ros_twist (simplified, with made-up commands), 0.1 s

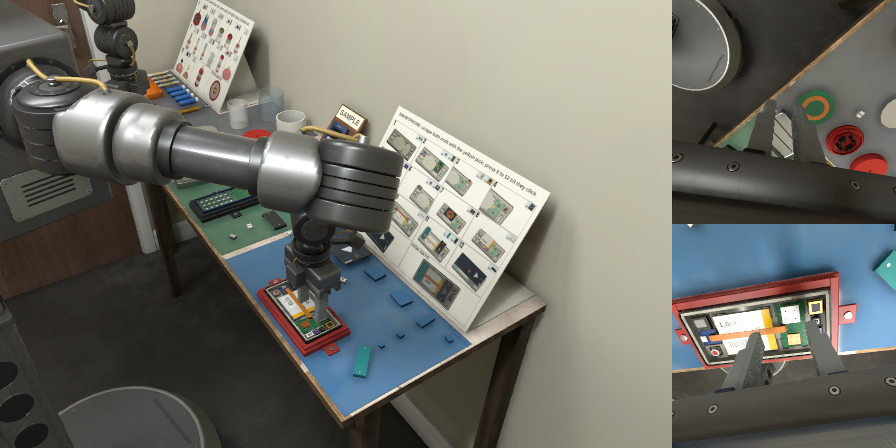R 360 -391 51, 0 4 -100, -12 -99 -4, 45. L 401 329 151, 0 0 -100, 91 42 0, 18. Base. Camera -126 -968 797, 55 58 -60, 73 -69 0

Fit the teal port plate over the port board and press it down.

right_twist: {linear: {x: -0.008, y: -0.128, z: 0.007}, angular: {x: 0.00, y: 0.00, z: 0.70}}
right_gripper: {position: 0.039}
left_twist: {linear: {x: 0.000, y: 0.000, z: 0.000}, angular: {x: 0.00, y: 0.00, z: 0.00}}
left_gripper: {position: 0.018}
cmd_vel: {linear: {x: 0.000, y: 0.000}, angular: {z: 0.00}}
